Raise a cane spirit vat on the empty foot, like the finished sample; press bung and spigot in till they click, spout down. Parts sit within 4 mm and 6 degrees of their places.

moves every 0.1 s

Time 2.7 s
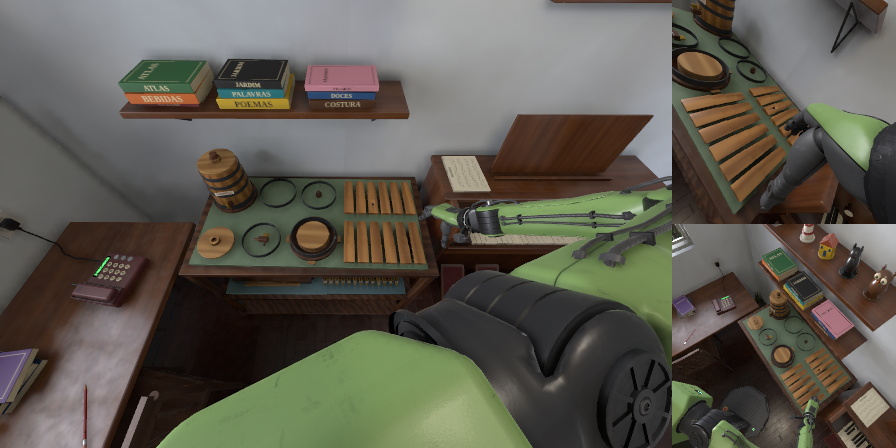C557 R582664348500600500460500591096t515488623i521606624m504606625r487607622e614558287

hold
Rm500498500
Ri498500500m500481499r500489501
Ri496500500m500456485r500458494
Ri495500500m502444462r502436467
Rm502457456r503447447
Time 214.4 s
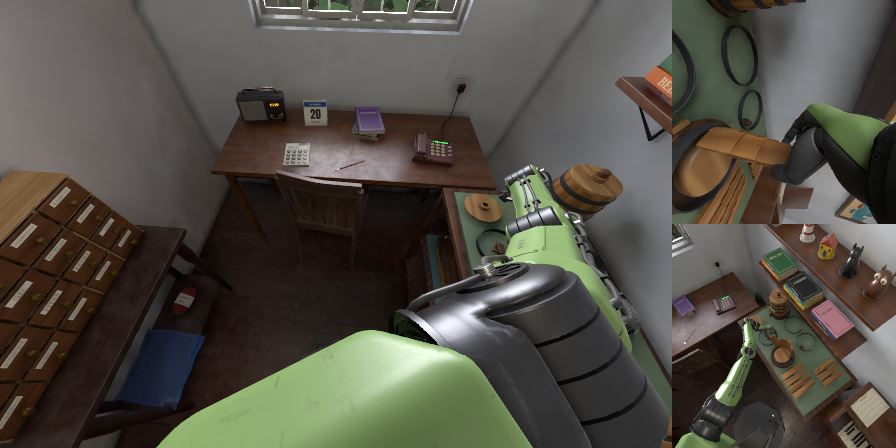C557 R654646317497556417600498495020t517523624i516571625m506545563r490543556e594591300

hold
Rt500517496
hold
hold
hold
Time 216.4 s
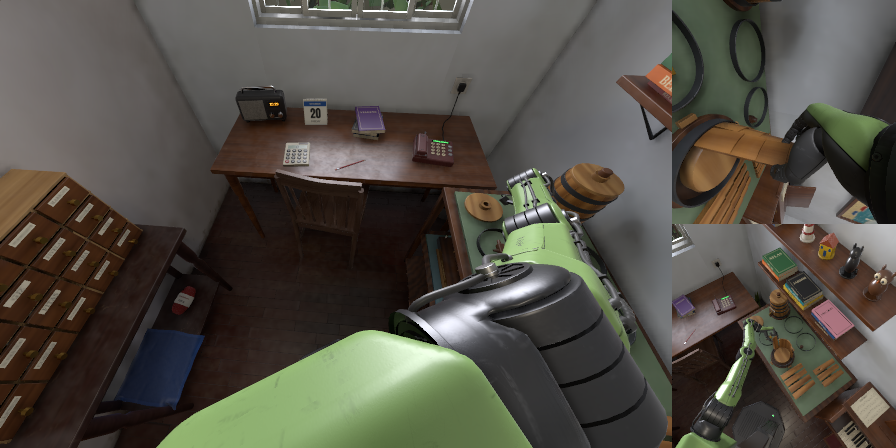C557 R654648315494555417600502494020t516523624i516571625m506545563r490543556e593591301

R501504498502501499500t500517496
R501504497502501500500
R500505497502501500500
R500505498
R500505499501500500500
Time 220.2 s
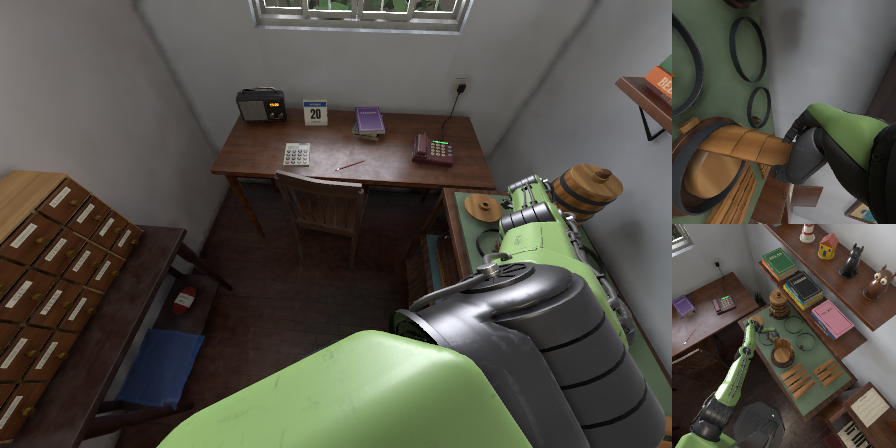C557 R655652314493558419600501493020t515523624i516571625m506545563r490543556e592591302

R503499499
R502499499
R501500499
hold
R499500501
R497499501
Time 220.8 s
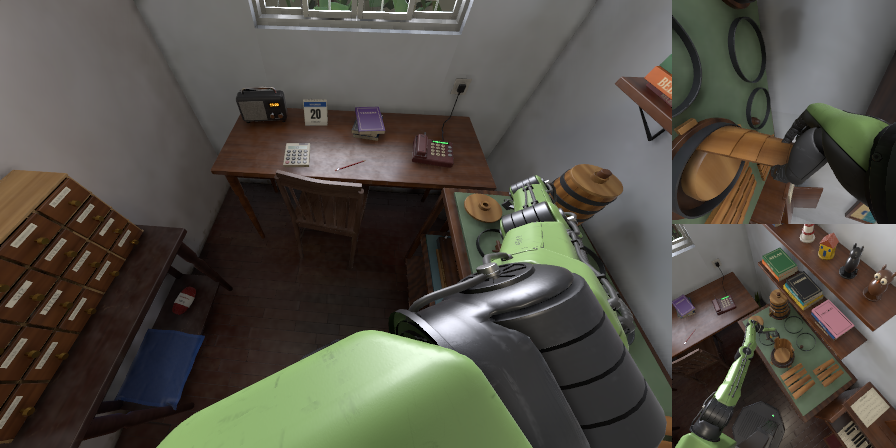C557 R656652314493559419600501493020t515523624i516571625m506545563r490543556e592591302

R495500501499501500500
R495500501
hold
hold
R500500500500500501500
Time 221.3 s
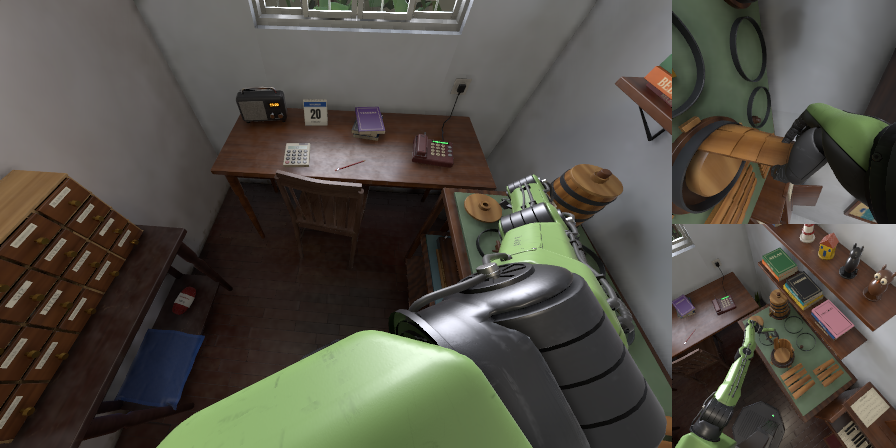C557 R654652314493558419600501492020t515523624i516571625m506545563r490543556e592591302

hold
hold
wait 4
R500499500500501499500
hold
R500500499500501499500
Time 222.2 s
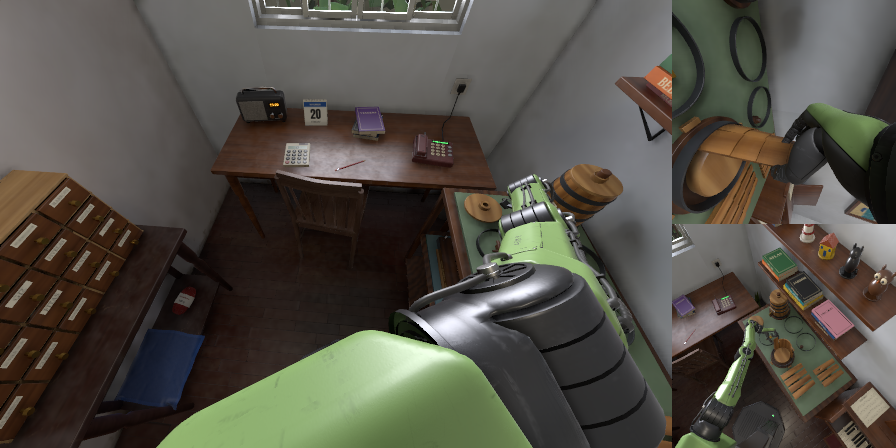C557 R654652314492558419600501491020t515523624i516571625m506545563r490543556e592591302

R500500499500501498500
R500500499500501498500
hold
R500500499500501499500
hold
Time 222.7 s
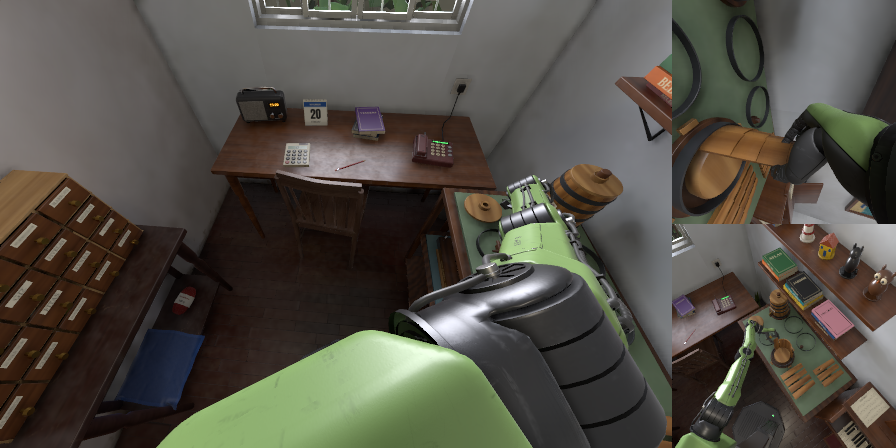C557 R654653314493559420600499490020t515523624i516571625m506545563r490543556e592591302

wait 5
Rt501509498i501491498
Rt500499500i500499500
Rt500498500i500502500
Rt500498500i500503500
Rt500497500i500504500
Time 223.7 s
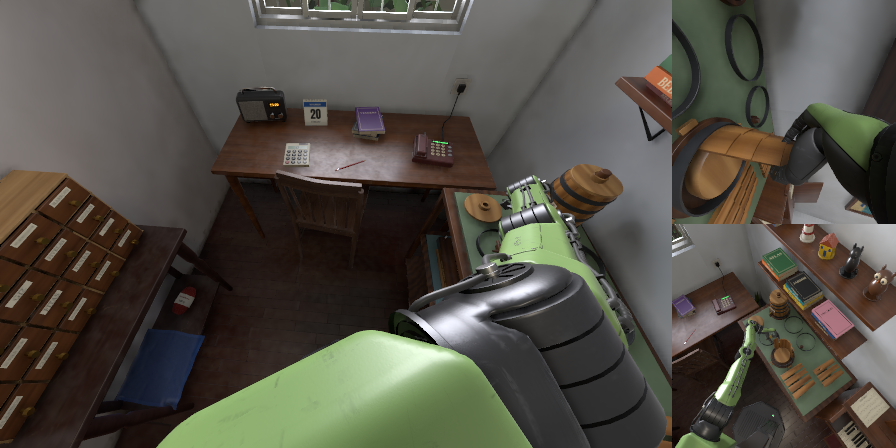C557 R654653313493559420599499490023t515521624i516573625m506545563r490543556e592591302

Rt500492500i500508500m500499503r500499502
Ri500505500m500499506r500498506
Rr500497507
Rm500500506r500498507
Rm500500506
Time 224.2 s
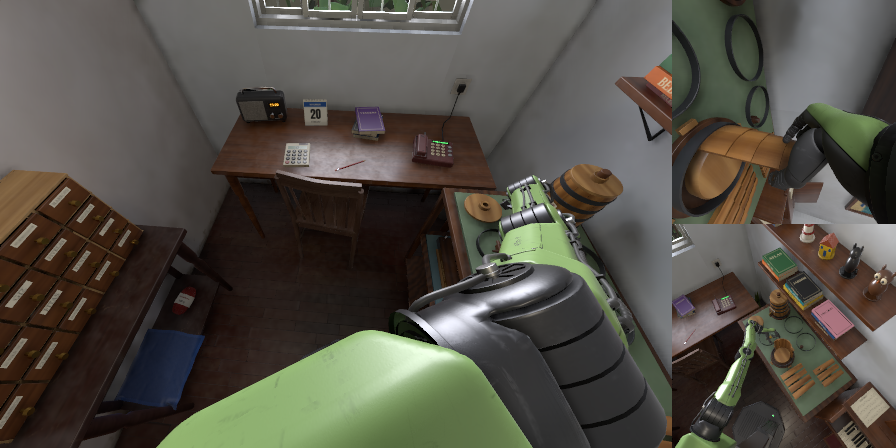C557 R654653313493559420599499490033t515513624i516580625m506544569r490540563e592591302

Rm500500505r500500503
hold
Ri499501500
Rm500500501
R500497504501500500500
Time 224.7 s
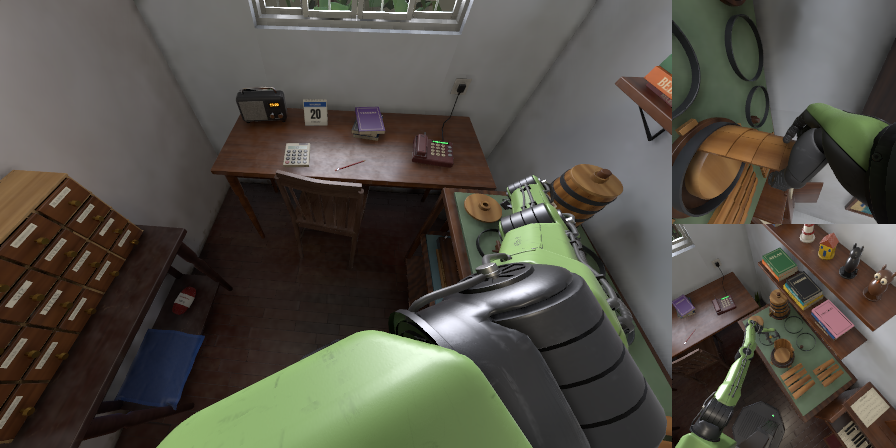C557 R654653314493559420599499490034t515513624i515580625m506543574r490540566e592591302

R499491510
R505485513502497499500
R518481513503492496500
R529478509502489493500
R536480505501486491500
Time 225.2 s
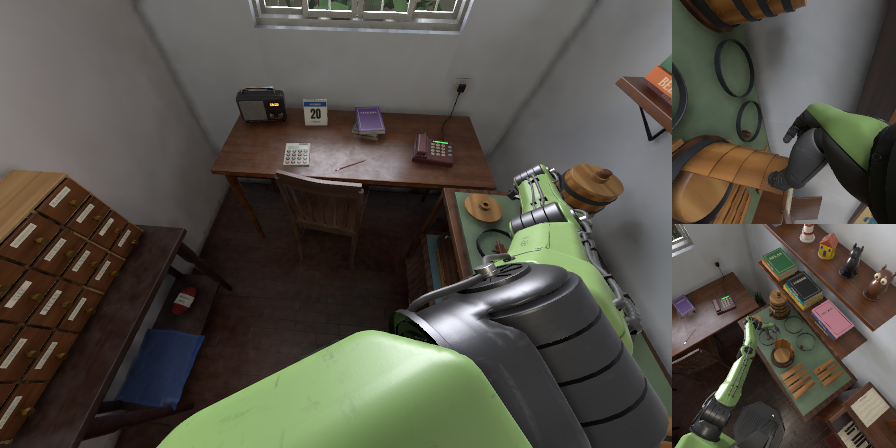C557 R662644319504562422600493500034t515513624i515581625m506543574r490540566e596588299

R538479506500484491500
R534478509498483491500
R528477512497483492500
R524477514497483493500
R520477516496483494500
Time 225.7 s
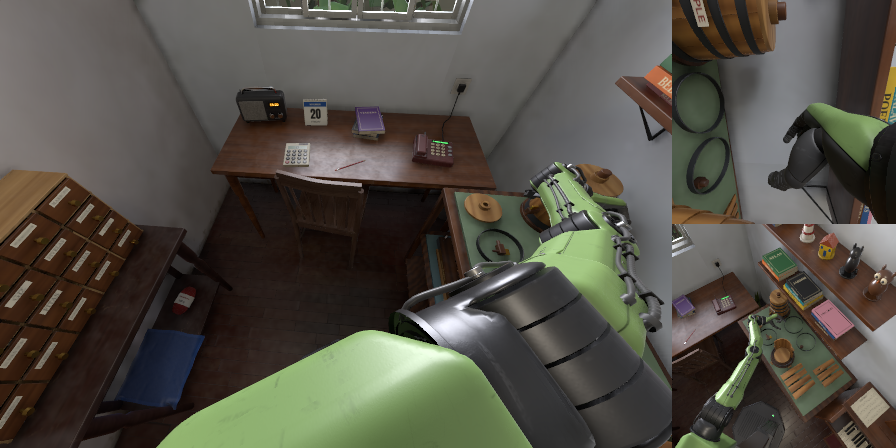C557 R681632325538556427593479531034t515513624i515581625m506543574r490540566e604584292

R516479517495483494500
R512481518494483495500
R509482519493483495500
R505484520492483496500
R502486520491484497500
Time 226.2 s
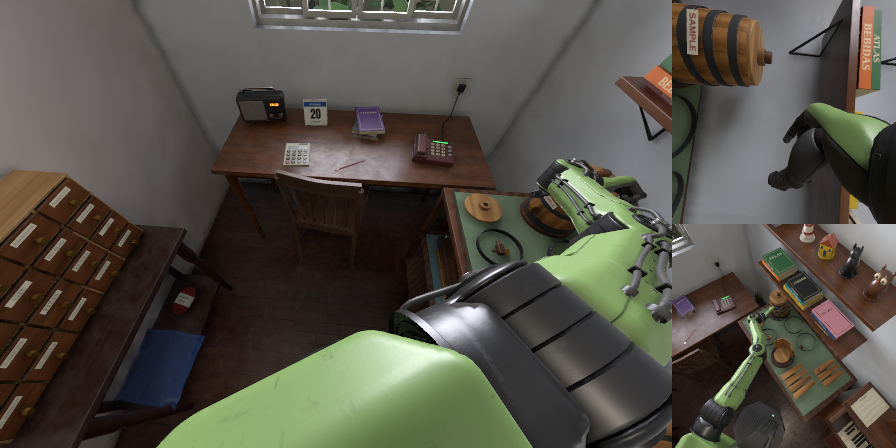C557 R688621335565543437575477562034t515513624i515581625m506543574r490540566e609578287

R500489519491484497500
R498490519490484497500
R496492519490485497500
R494494518489486498500
R492496517488486498500
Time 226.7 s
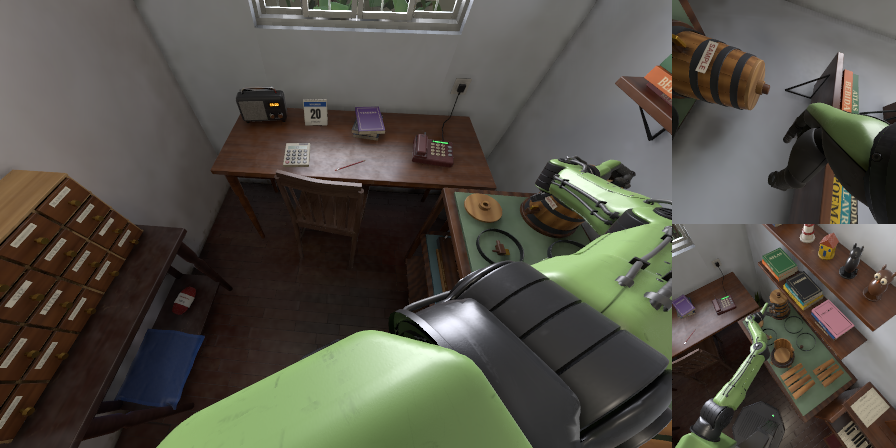C557 R687615346583528452552489585034t515513624i515581625m506543574r490540566e612572285

R490498517488486498500
R490500516488486498500
R489501514488486498500
R488503513487487498500
R488504513487487498500
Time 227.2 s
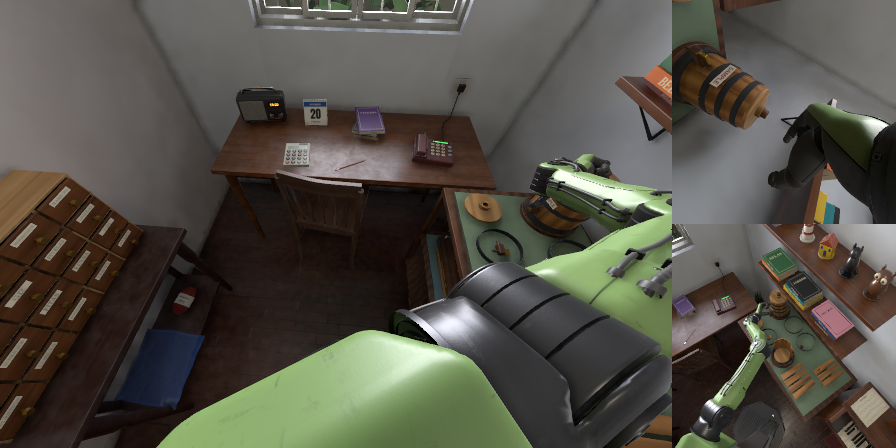C557 R682615356594515471528509596034t515513624i515581625m506543574r490540566e614566285

R487506512487487498500
R487507511487487498500
R487509509486487498500
R486510508486488498500
R486511508487488498500
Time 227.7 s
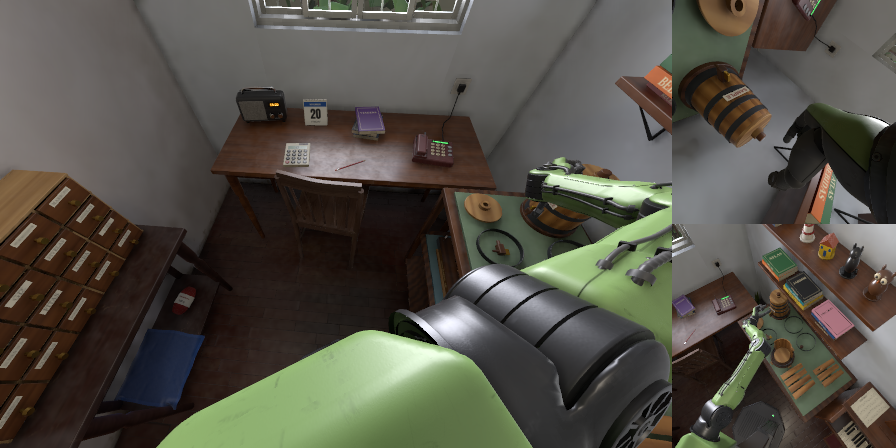C557 R675619362600506492505533594034t515513624i515581625m506543574r490540566e614562286

R487513506487487499500
R488515505487487499500
R489515503489488500500
R491514501491490501500
R494512501493493501500
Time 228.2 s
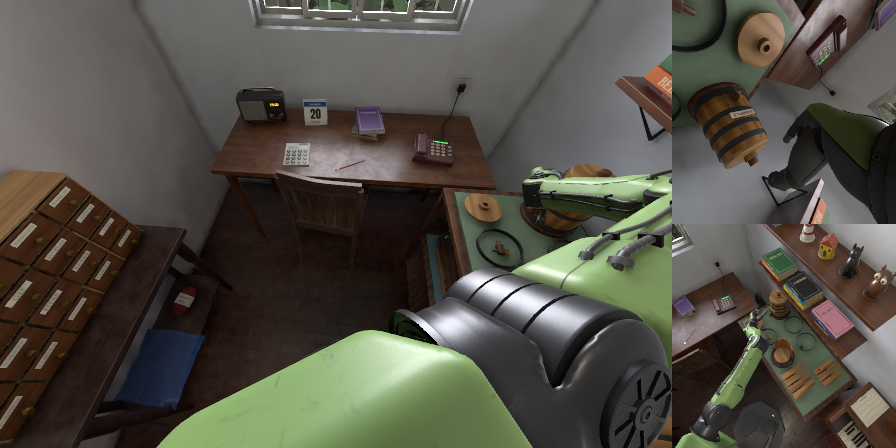C557 R668626365599506514485554583034t515513624i515581625m506543574r490540566e614557289

R497508500496496502500e500501499
R499504499e499498502
Re499499502
R499501500500500500500
hold
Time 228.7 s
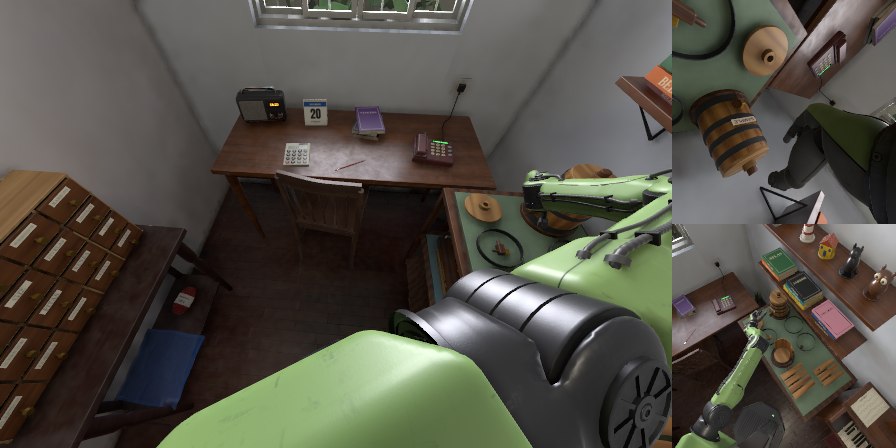C557 R668629366598508517481556580034t515513624i515581625m506543574r490540566e614557288

hold
hold
R500499500
hold
B493500494
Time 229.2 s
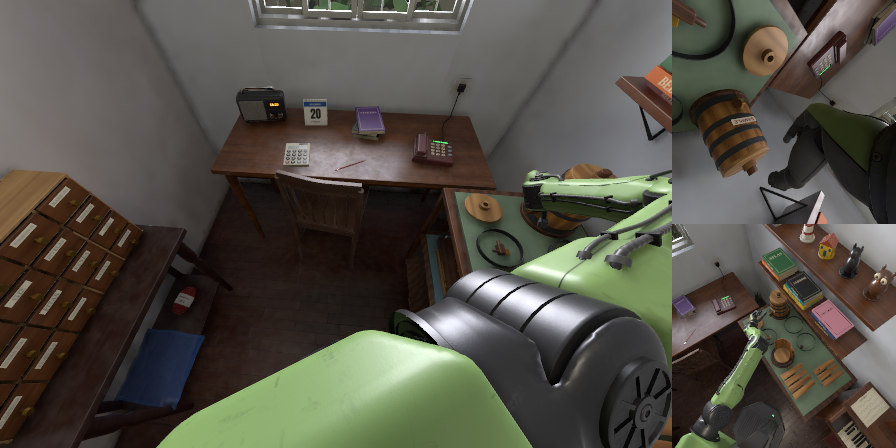C557 R668629365598508517481556580034t515513624i515581625m506543574r490540566e614557288

B480500482
B466501470
R504498492 B454502460
R504498493 B446502454
B442503451
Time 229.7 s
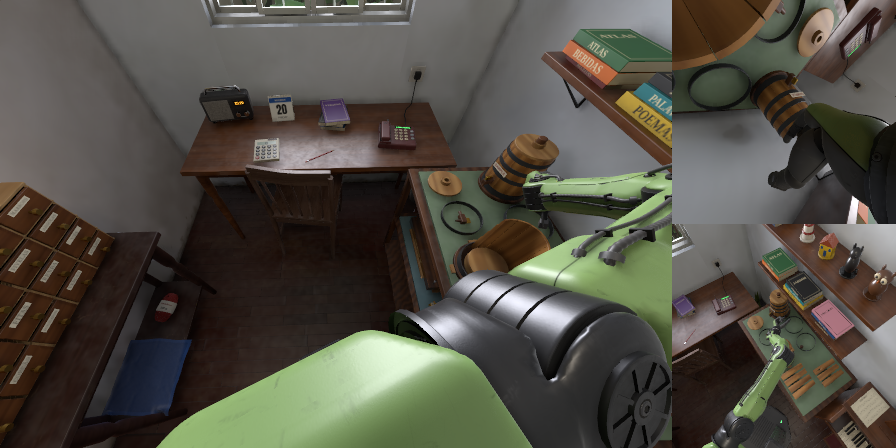C557 R668629365598508517481556580034t515513624i515581625m506543574r490540566e610556295

B441503449
B444502453
B451502459
B460501465
B472501476
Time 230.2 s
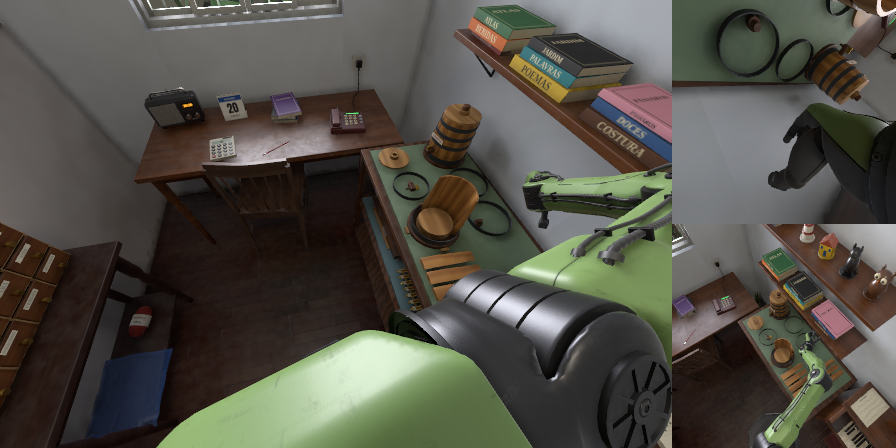C557 R668629366598508518481556581034t515513624i515581625m506543574r490540566e611556293

B487500489
R496501504e502505495 B497500493
Re502505495 B501500488
B501500482
B500500487
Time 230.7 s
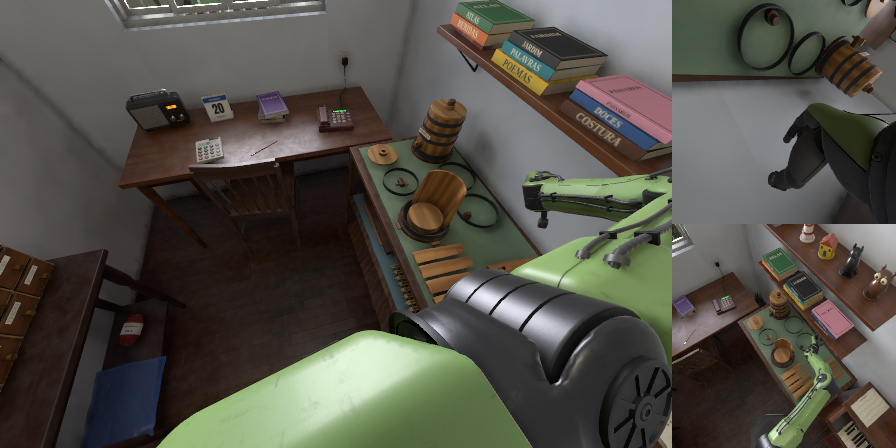C557 R668629365598508517481557580034t515513624i515581625m506543574r490540566e614557288

hold
hold
hold
hold
hold
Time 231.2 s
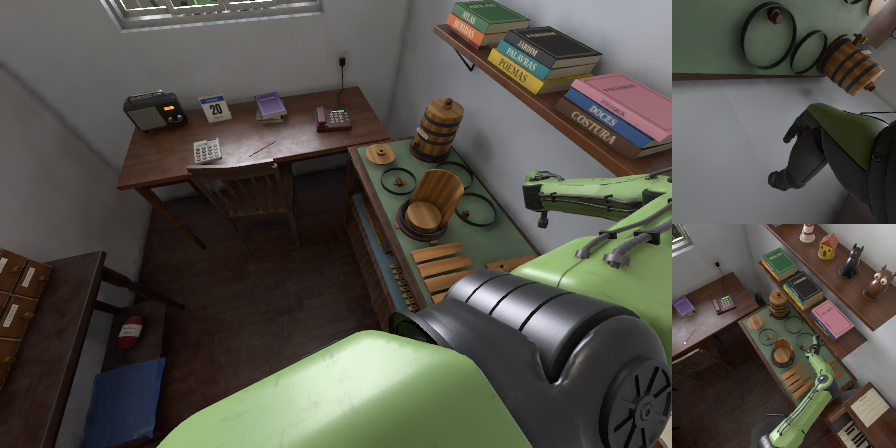C557 R668629365598508517481556580034t515513624i515581625m506543574r490540566e614557288

hold
hold
hold
hold
R500502500e500503500
